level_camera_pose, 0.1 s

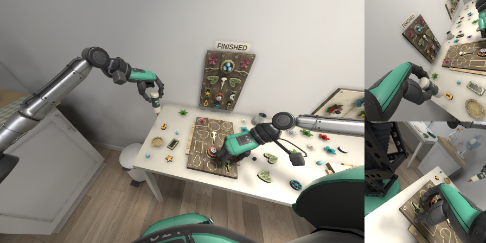R 190 441 217, -1 100 0, -100 -1 -8, 33, tips 15 23 124, 23 71 126, 6 71 125, -10 40 66, -21 39 59. L -109 291 419, 15 98 11, -79 19 -58, 28, tips 15 -25 124, 24 -68 125, 6 -68 125, -10 -43 56, -22 -42 51. Base. Head -12 42. Camera 496, 1 72 69, 100 -1 0
R548610304499600500400499492033t500500500i500500500m500500500r500500500l500500500 L473573355515598511421519442028t500500500i500500500m500500500r500500500l500500500 B500500500 E500500

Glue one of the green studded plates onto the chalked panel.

R548611304500600498400500492032m500499500r500501500l500501500 L473573355515598511421519442013t500491498i499503500m500504499l501501501 E500499
